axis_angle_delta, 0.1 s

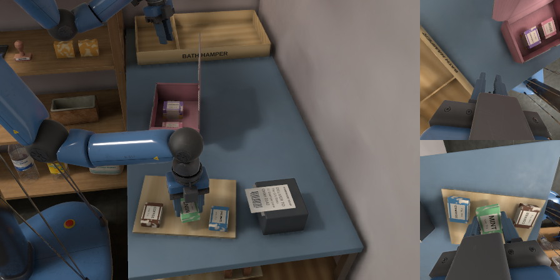R 509 -386 60, 0 -1 -100, -100 2 0, 46. L 574 250 174, 15 -21 -97, -79 -61 1, 22. Base. Camera 388 -1003 902, 19 69 -69, 97 -25 2

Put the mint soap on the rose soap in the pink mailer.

right position: 0.1 2.6 2.0; rotation: 0.00 0.00 1.00 8.8; gripper: 4.0
left position: 0.0 0.0 0.0
base: 0.0 0.0 0.0
